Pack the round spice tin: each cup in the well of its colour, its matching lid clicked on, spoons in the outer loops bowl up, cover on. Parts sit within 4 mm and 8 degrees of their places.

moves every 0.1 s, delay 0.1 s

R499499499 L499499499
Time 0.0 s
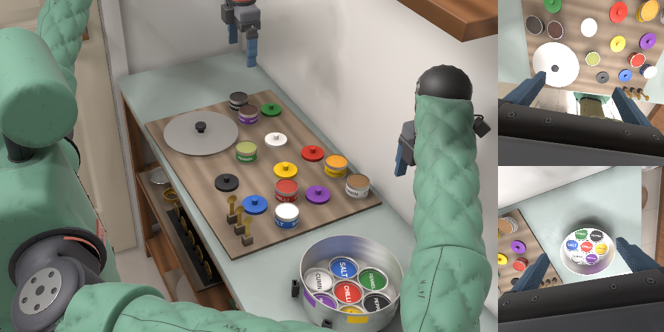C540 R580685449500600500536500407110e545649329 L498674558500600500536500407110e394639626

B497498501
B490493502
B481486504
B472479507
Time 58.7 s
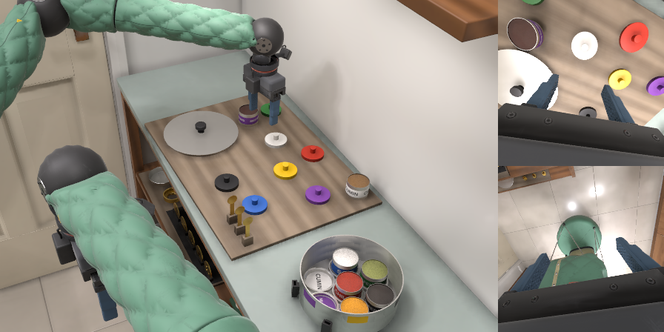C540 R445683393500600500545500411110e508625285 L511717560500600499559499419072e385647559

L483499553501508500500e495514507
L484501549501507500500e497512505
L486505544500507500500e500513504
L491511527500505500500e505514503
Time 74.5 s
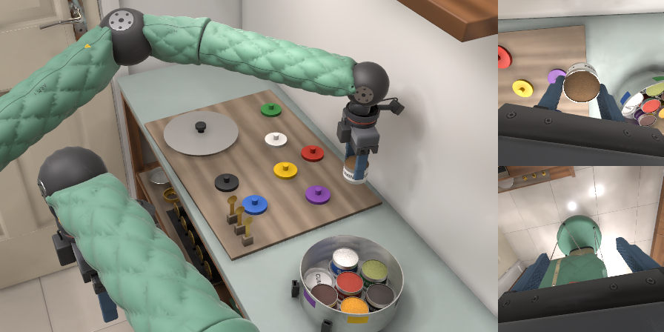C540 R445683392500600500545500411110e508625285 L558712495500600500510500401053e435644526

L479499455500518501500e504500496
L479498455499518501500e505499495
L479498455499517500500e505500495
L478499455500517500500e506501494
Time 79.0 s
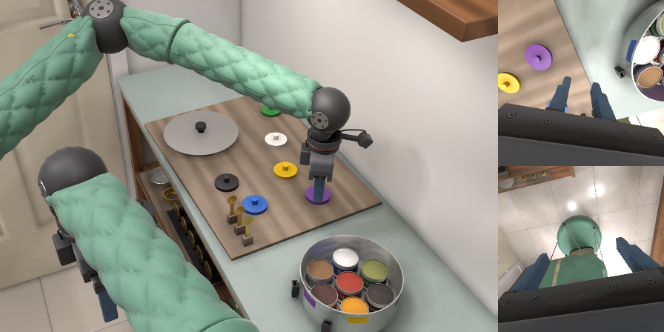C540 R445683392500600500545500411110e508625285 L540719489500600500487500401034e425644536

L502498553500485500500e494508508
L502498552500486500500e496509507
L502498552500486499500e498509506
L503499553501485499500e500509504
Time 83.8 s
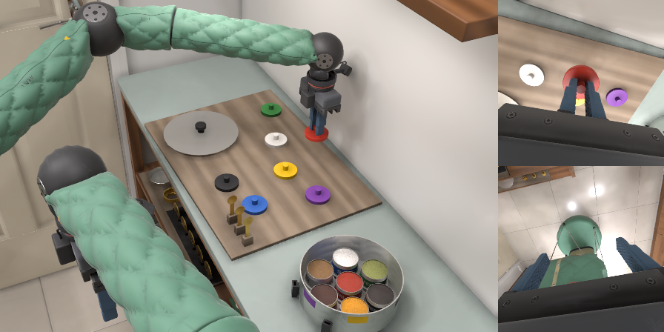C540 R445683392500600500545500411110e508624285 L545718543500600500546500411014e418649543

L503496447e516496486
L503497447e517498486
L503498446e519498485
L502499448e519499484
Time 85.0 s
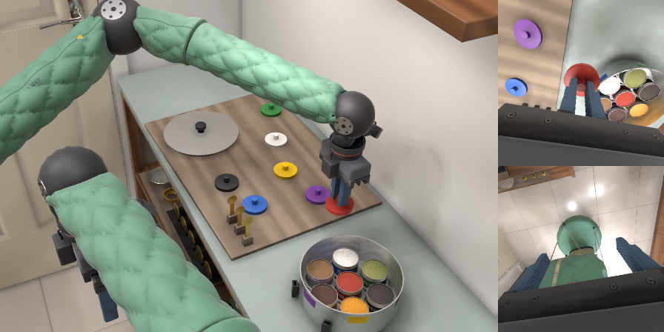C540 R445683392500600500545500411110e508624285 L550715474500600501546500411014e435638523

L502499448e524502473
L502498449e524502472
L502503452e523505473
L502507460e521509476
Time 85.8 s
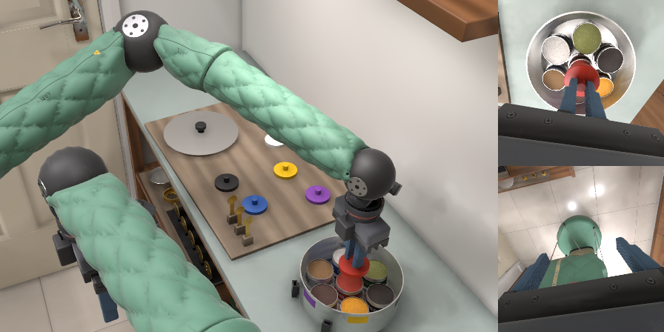C540 R445683392500600500545500411110e508624285 L553720439500600500546500411014e448638506

L499498500
L499498500
L499500500
L498508501501500502500
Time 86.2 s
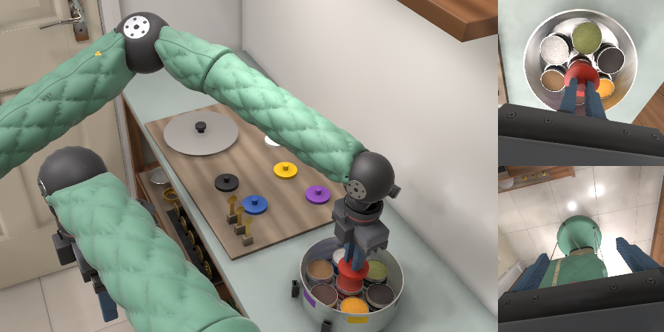C540 R445683392500600500545500411110e508624285 L553721438500600500546500411014e449638506

L498515500503500504500
L498518500503500504500
L498516499502501503500
L498511500501500502500e510511492
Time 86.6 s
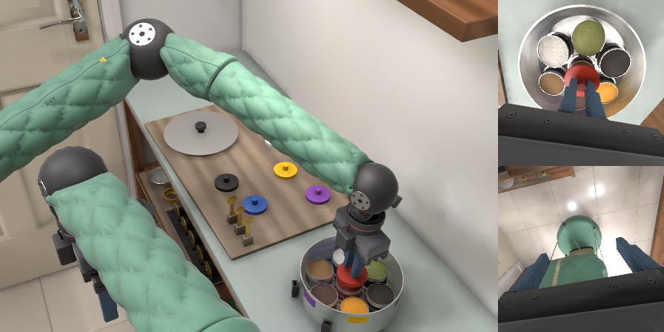C540 R445683392500600500545500411110e508624285 L553727438495600503546505411014e452641504

L498507500
L498506500
L499508501
L499509501
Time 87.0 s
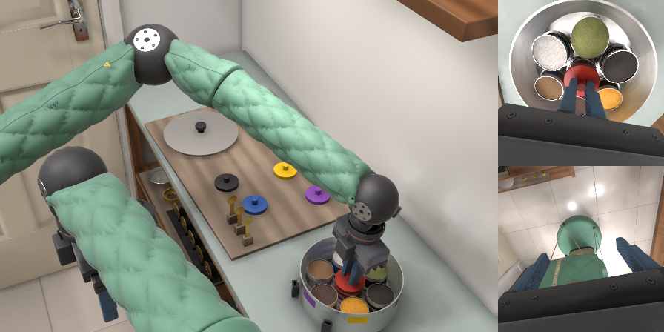C540 R445683392500600500545500411110e508624285 L552732438493600504546506411014e453643503

L499511500
L499514500
L499517500
L499517500
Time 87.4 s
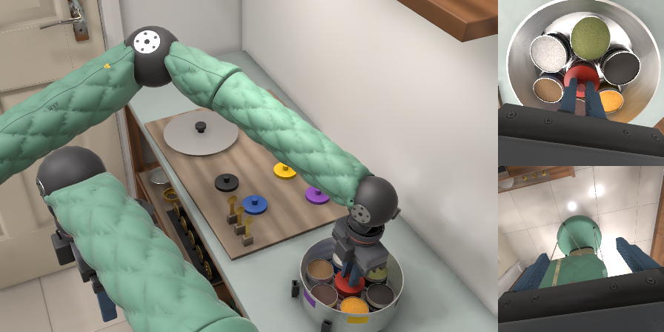C540 R445683392500600500545500411110e509624285 L553733438494600504546506411015e454644503

hold
hold
L499507500e505505495
L499501500500500501514
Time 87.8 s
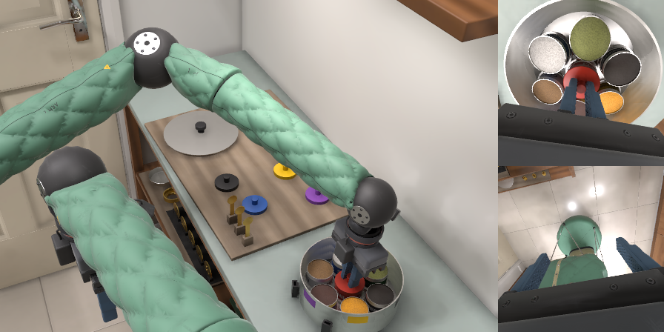C540 R445683392500600500545500411110e509625285 L553734438494600504546506411014e454645503

L498500500
L498500500
hold
hold
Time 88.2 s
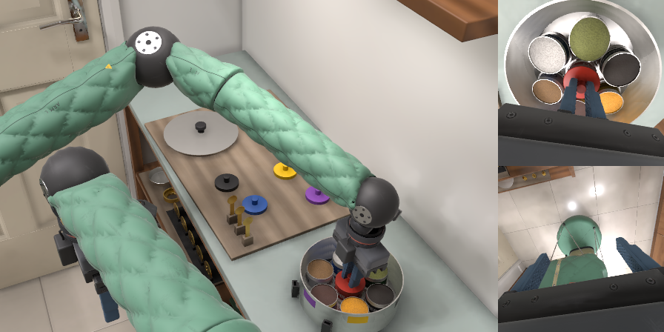C540 R446683392500600500545500411110e508625285 L553734438493600504545506411014e454644503

hold
L498501499
hold
L498498500
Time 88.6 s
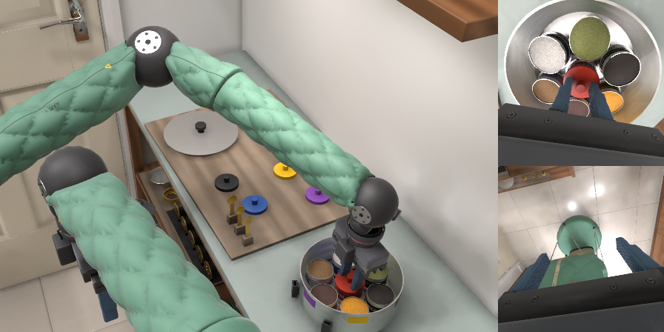C540 R445683392500600500545500411110e508624285 L553734438494600504546506411028e453644503

L498490500
L498478501
L494466506e494489501
L489461513500500499500e488485507
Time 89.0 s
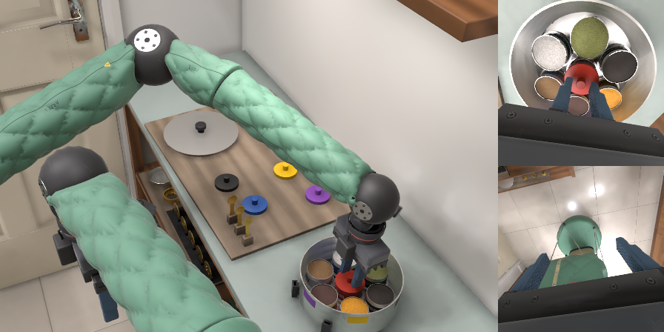C540 R445683392500600500545500411110e508624285 L553730438493600504546506411028e453642503

L481471525e482490520
L473485536499500499506e476495531
L470495542499500499500e473499535
L469498543e472502535
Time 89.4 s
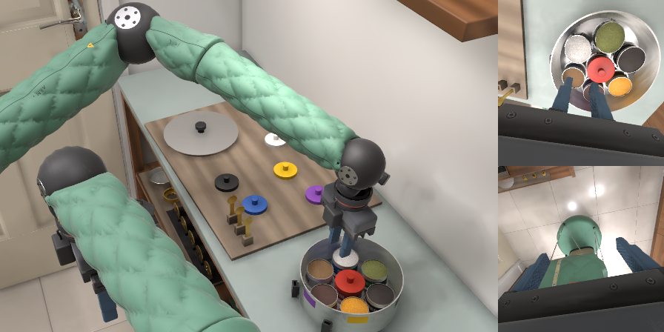C540 R445683392500600500545500411110e508624285 L545718448495600503546505411028e442635512

L469499541499500499500e471503534
L469499541e469504533
L469499542500500499500e468505532
L469498541500500499500e468505530
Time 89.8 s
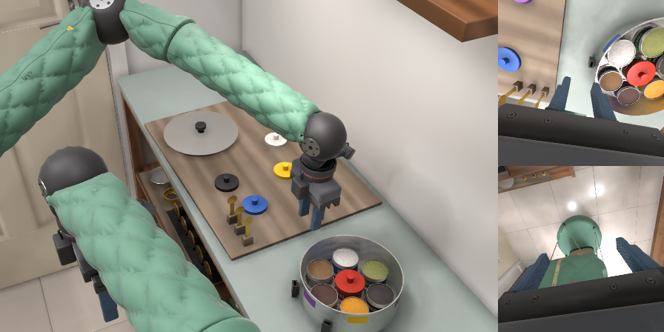C540 R445683392500600500545500411110e508625285 L532718467497600502546503411034e427634528

L468498542499500499500e466506530
L469499542499500499500e466508528
L469499542e466509526
L470500540499500499500e466511525
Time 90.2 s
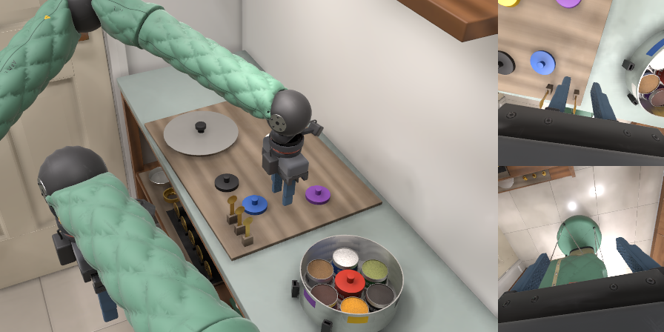C540 R445683392500600500545500411110e508625285 L519718485499600501546501411034e410634542

L472505536e470512522
L477512529e478513517
L487516517500500500500e491512510
L495516507
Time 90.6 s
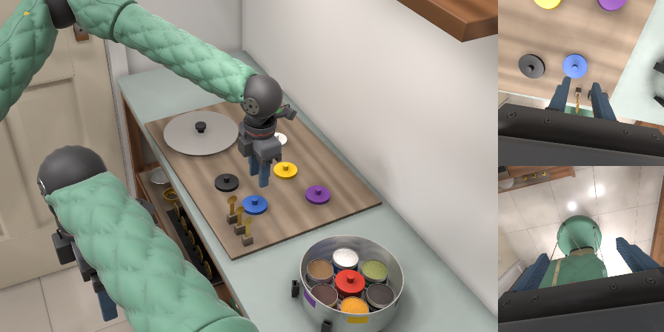C540 R445683392500600500545500411110e508625285 L507721500500600500546500411034e395638551

L499509500
hold
hold
hold
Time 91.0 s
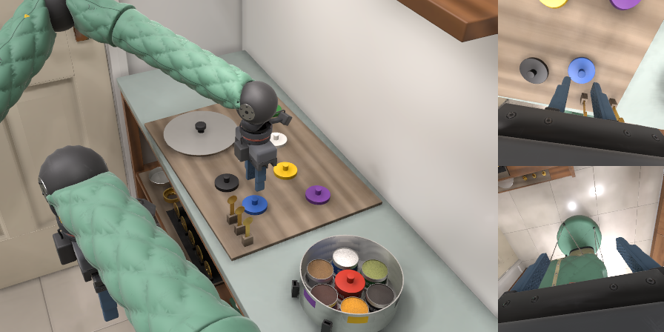C540 R445683392500600500545500411110e508625285 L506726502500600500546500411034e394640553

L499509499
L500521499
L500526499
L500525499e511511499
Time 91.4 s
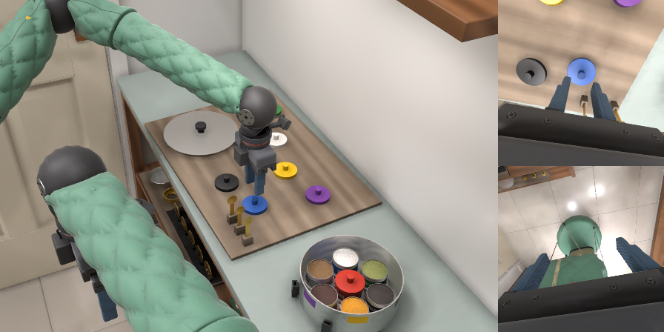C540 R445683392500600500545500411110e508625285 L506730502500600500546500411034e395642553

L499520499
L499514499
L499507500
L499502500
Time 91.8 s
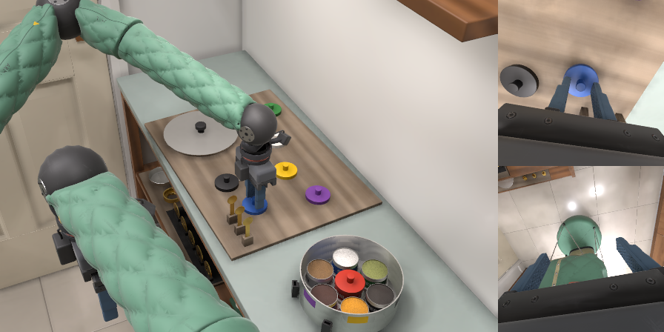C540 R445683392500600500545500411110e508625285 L506740502500600500546500411034e397646554

hold
L499498499500500500466
hold
hold
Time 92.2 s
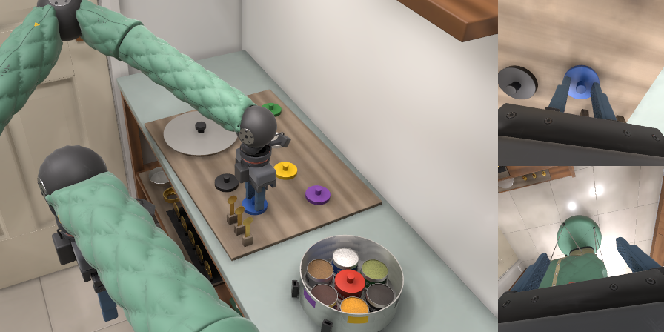C540 R445683392500600500545500411110e508625285 L506740502500600500546500411034e397646554

hold
hold
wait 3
L500488500
L500475499
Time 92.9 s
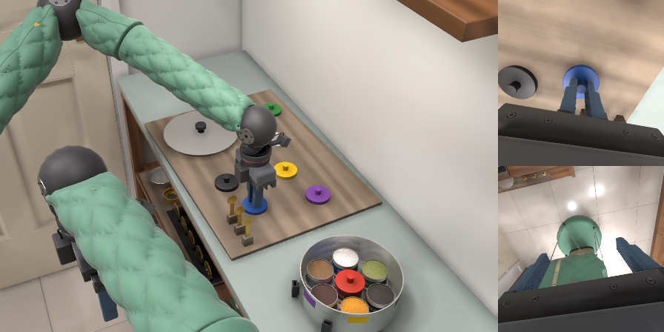C540 R445683392500600500545500411110e508625285 L506740502500600500546500411014e397646554

L501462497e500487495
L504455494e503483492
L513455486e514483486
L522463476e526486481
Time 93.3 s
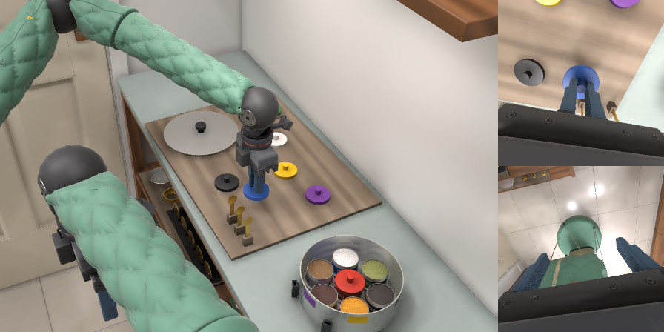C540 R445683392500600500545500411110e508625285 L507726501500600500546500411014e395640552

L530476468e537491476
L535488464e544496473
L536496462e547501471
L537498461e546503470
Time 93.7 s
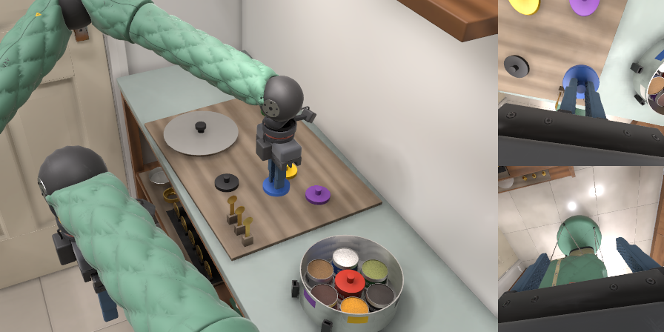C540 R445683392500600500545500411110e508625285 L520715488499600500546500411014e408634543

L535498462e544505469
L536498461e545507467
L536499463e543509466
L535499464e541510465
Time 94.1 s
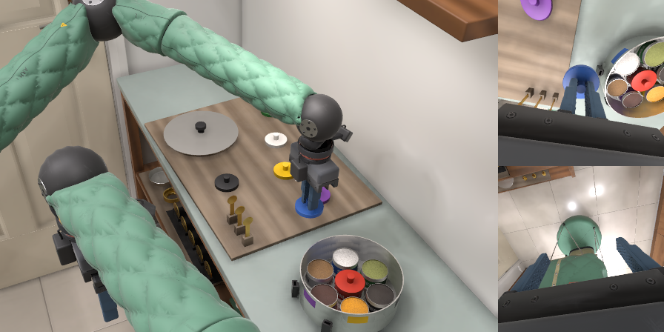C540 R445683392500600500545500411110e508625285 L536715471499600500546500411014e426634529

L532503466e538512466
L527507470
L517512482
L507514493
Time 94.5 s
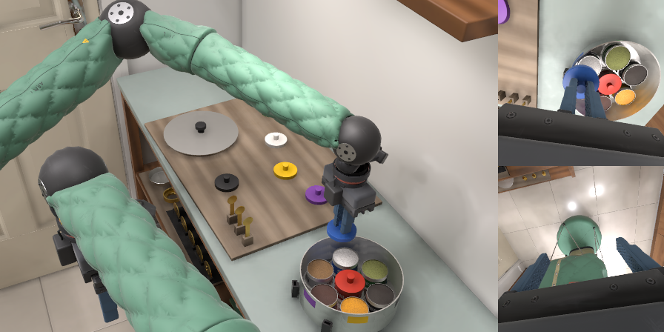C540 R445683392500600500545500411110e508625285 L551717457499600500546500411014e441637516

L500508500
L498502500
hold
hold
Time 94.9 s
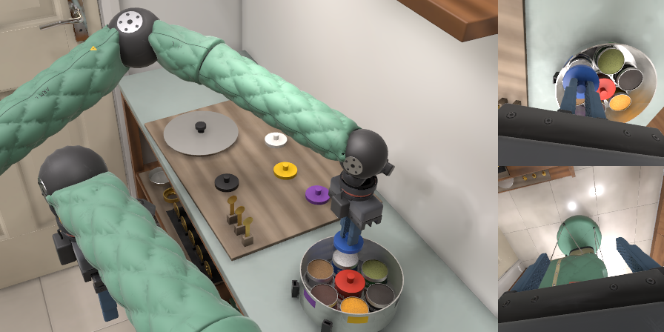C540 R445683392500600500545500411110e508624285 L553721455500600500546500411014e444640514

hold
hold
L498498502
L498498503
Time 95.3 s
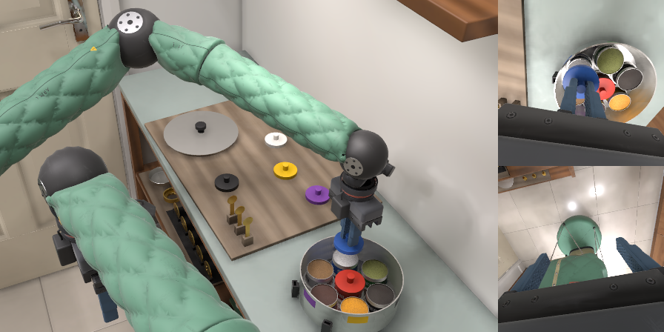C540 R445683392500600500545500411110e508625285 L553721454500600500546500411014e444640514

hold
hold
hold
L499509500
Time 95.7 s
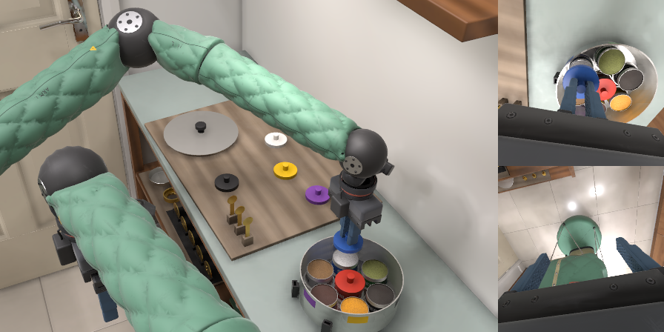C540 R445683392500600500545500411110e508625285 L553721455500600500546500411014e443640514

L499519500e509513497
L499522500
L499517500
L498513501
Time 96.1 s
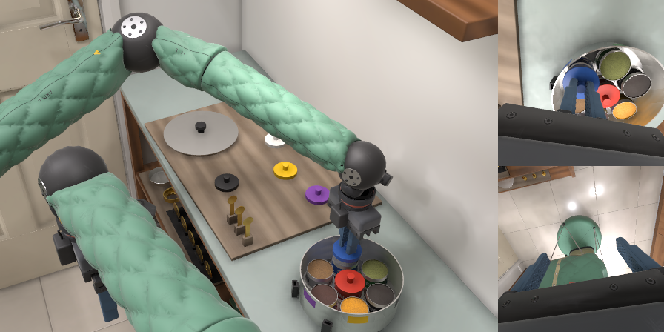C540 R445683392500600500545500411110e508624285 L553729455500600500546500411014e445643514

L498508501
L498509500
L499510500
L499510500e507509496
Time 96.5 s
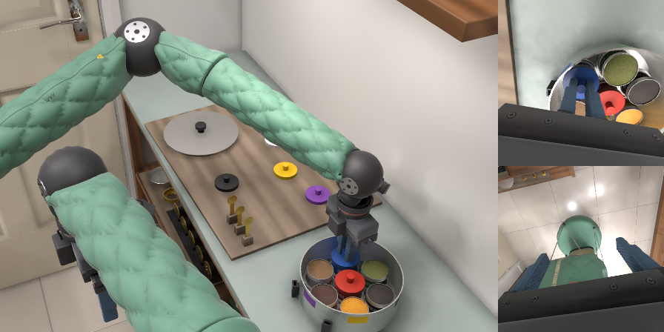C540 R445683392500600500545500411110e508624285 L553734455500600500546500411014e446646515

L499514501
hold
L499514501
hold
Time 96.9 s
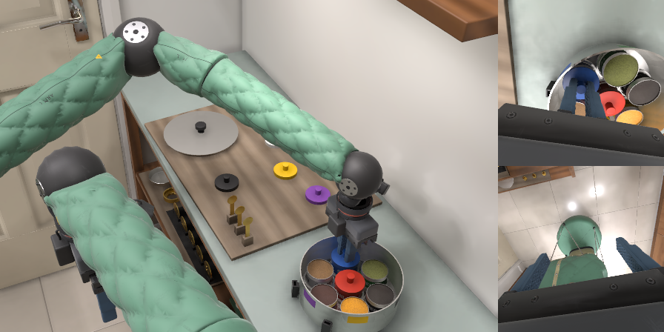C540 R445683392500600500545500411110e509625285 L553734455500600500546500411014e446646515

hold
L499507501
L499501501500500500514
L498500500
L498500500
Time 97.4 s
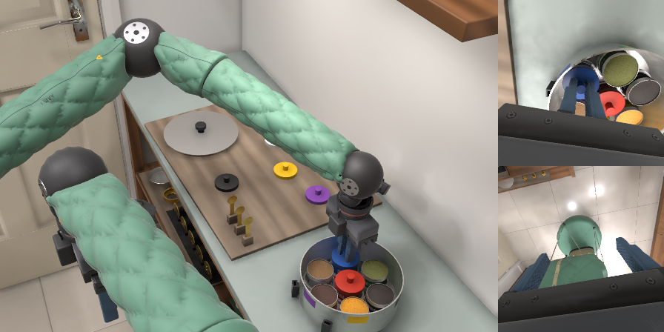C540 R445684392500600500545500411110e509625285 L553734455500600500546500411014e446646515

hold
L498498501
L498488501
L498476502e500494496
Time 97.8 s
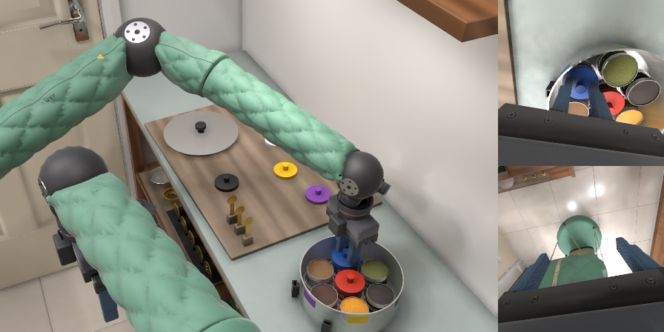C540 R445683392500600500545500411110e508624285 L553734455500600500546500411028e446646515

L496465510e495489500
L493462522e489490508
L490474538e485497517
L488491549500500500506e483506523
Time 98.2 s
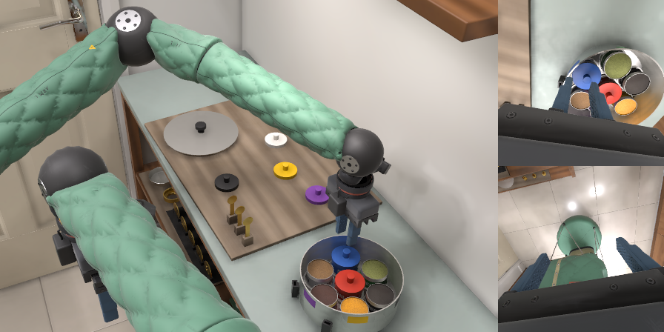C540 R445683392500600500545500411110e508624285 L551720461500600500546500411028e439639519

L487498555e481510526
L486499555e481510525
L486499554e481509523
L486498554e482510522
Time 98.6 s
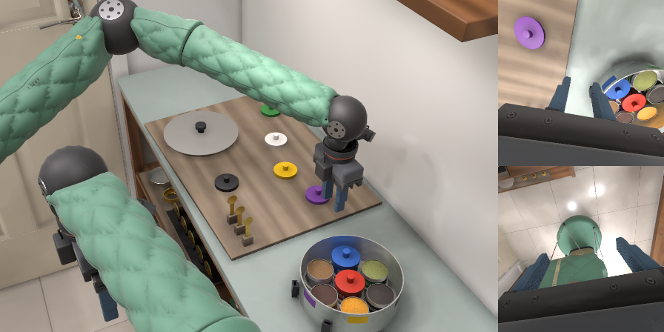C540 R445683392500600500545500411110e508625285 L547719482500600500546500411034e431640529

L486498554e483511520
L486499554e484511518
L487499555e484511517
L487499553e486512516
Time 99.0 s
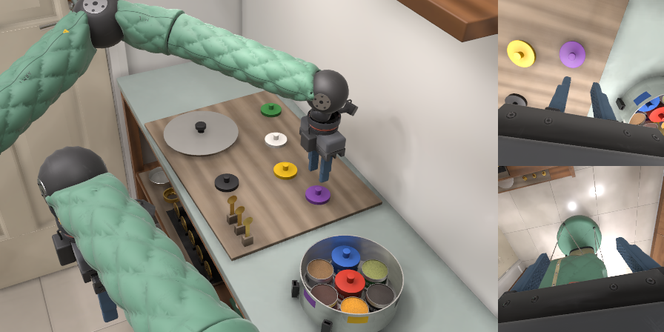C540 R445683392500600500545500411110e508625285 L541719506500600500546500411034e420642539

L487499554e486512515
L486499554e487512514
L487498553e489512512
L487499552e491512510
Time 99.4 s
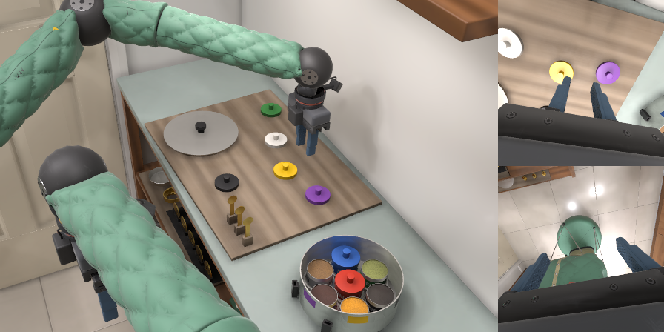C540 R445683392500600500545500411110e508625285 L536719529500600500546500411034e411645547

L487498554e492512509
L487498553e493512508
L487498553e495513507
L487498553e497514506
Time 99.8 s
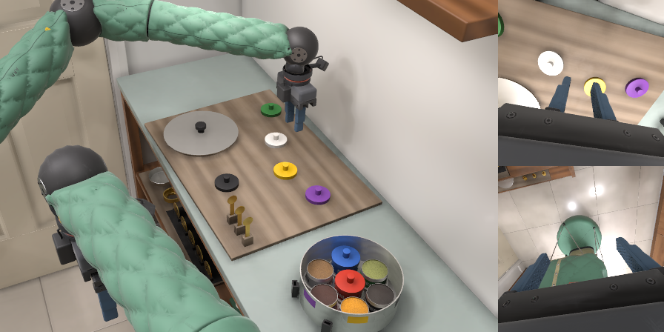C540 R445683392500600500545500411110e508625285 L530719553500600500546500411034e404649552

L487498553e499512504
L487499553e502513503
L487499553e504514502
L487499553e507515501
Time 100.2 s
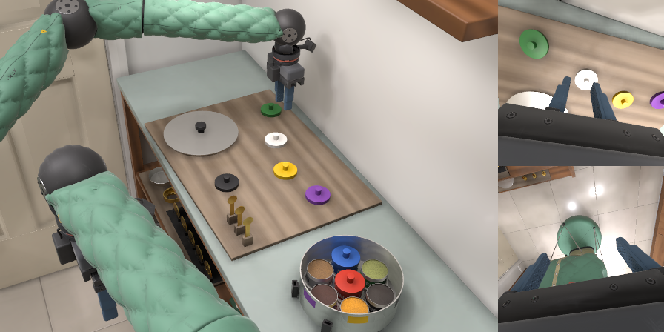C540 R445683393500600500545500411110e508625285 L525719576500600499546499411034e399652555

L488501547e510515500
L489506541e512516499
L493511526
L497514511
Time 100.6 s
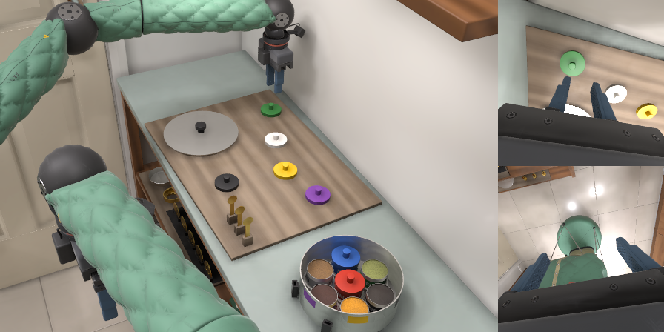C540 R445683393500600500545500411110e508625285 L520721598500600499546499411034e399657556

L499509502
L499502499
hold
hold
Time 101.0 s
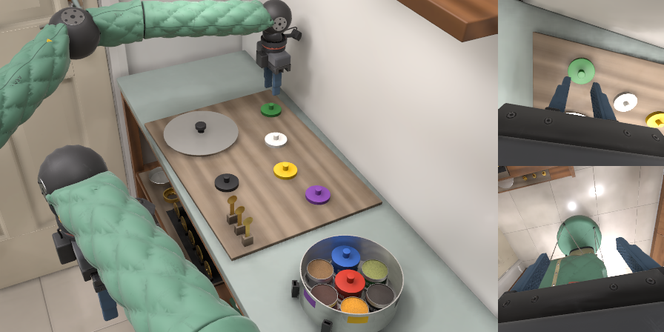C540 R445683393500600500545500411110e508625284 L519726601500600500546500411034e400660557

hold
hold
L500498497
L500497496
hold
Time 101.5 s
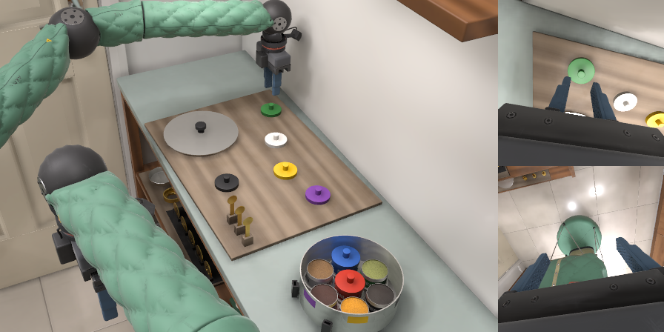C540 R445683393500600500545500411110e508625285 L519726601500600500546500411034e400660557

hold
hold
L499509499
L499520499
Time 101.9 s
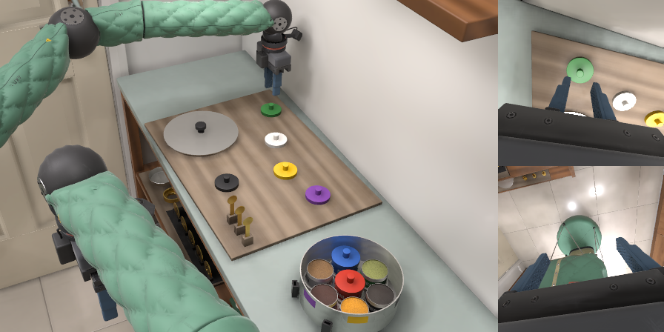C540 R445683393500600500545500411110e508625285 L519725601500600500546500411034e400660557

L499526499e511514498
L499525499
L499519499
L499514499
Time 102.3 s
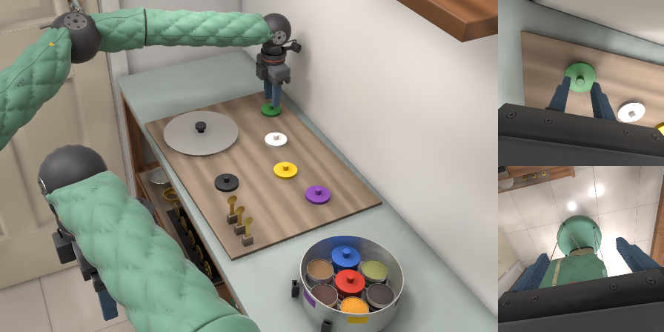C540 R445683393500600500545500411110e508625285 L519738601500600500546500411034e400665558

L499506498
hold
L499498499
L499498499501501500466
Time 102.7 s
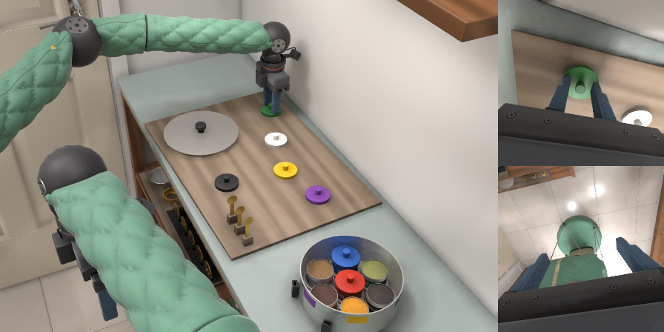C540 R445683393500600500545500411110e508625285 L519741601500600500546500411034e400666558

hold
L500498499500500500500
hold
L499498498
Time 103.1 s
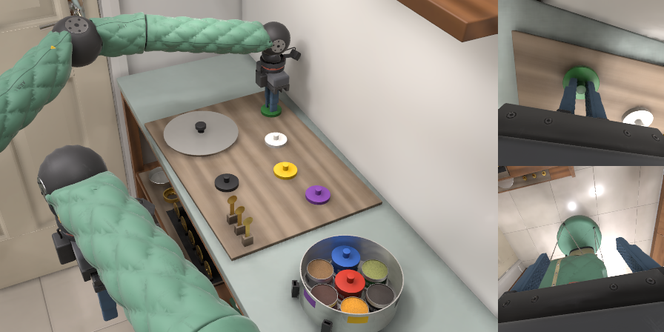C540 R445683393500600500545500411110e508625285 L519741601500600500545500411014e400666558

hold
hold
hold
L499487499
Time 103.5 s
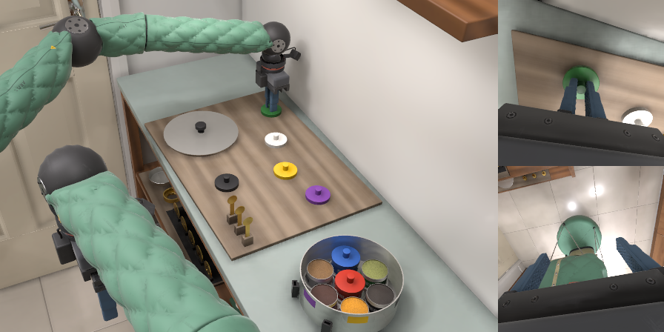C540 R445683393500600500545500411110e508625285 L519741601500600500545500411014e400666558

L500474498
L500460496e509488493
L502453491e510484491
L505454479e510484491
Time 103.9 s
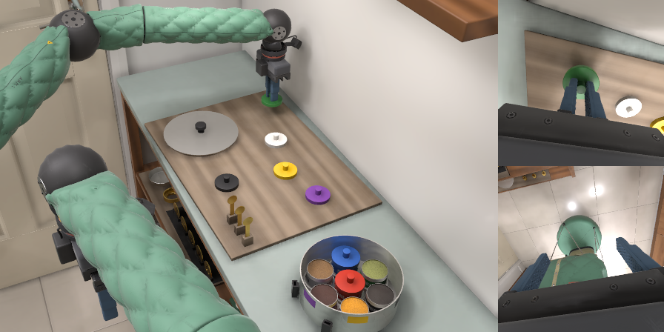C540 R445683393500600500545500411110e508625284 L519729600500600500545500411014e399662558

L509462466e511486491
L513476456e513489490
L515488451e515493490
L515495448e517496491
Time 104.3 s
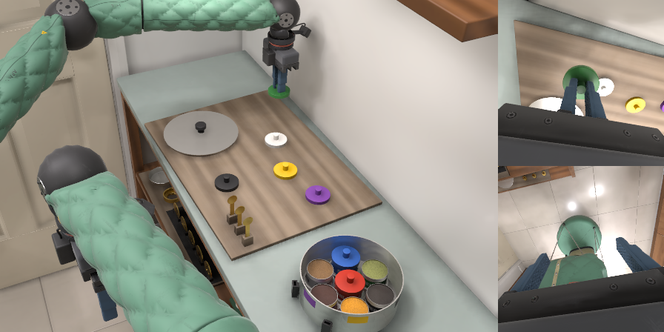C540 R445683392500600500545500411110e508625284 L524716585500600500545500411014e400653555

L515497448e518497490
L515498447e520498489
L515498447e521498488
L515497448e522498487
